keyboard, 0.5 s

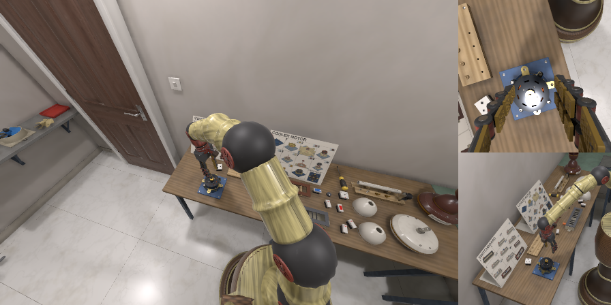R -94 728 476, 19 97 -12, -52 0 -85, 58. Base. Camera 958, 0 77 64, 100 0 0

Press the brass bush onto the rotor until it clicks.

> d6 r28 s9 k3 l5 z2
